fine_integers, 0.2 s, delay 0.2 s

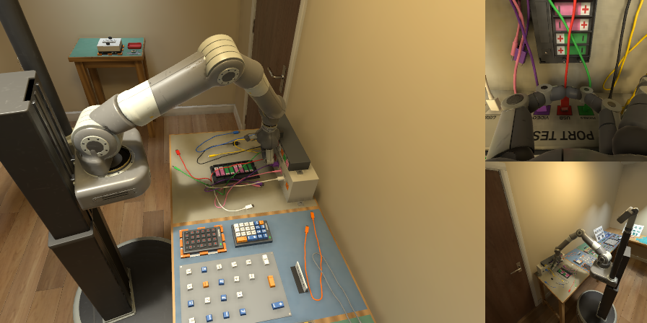R 661 87 862, 4 3 -100, 19 98 4, 0, tips 0 -12 158, 30 127 155, 0 8 161, -30 126 156. Base. Camera 150 -727 1716, 33 66 -68, 92 -39 7
66121,8692,86178,2994,30914,580,0,0,-1196,15841,3034,12658,15515,0,753,16110,-3034,12613,15565,0,0,0

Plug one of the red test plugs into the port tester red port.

66493,8588,85810,2980,30902,576,0,0,596,14615,3034,12649,15524,0,-2137,13805,-3034,12619,15559,16,0,1
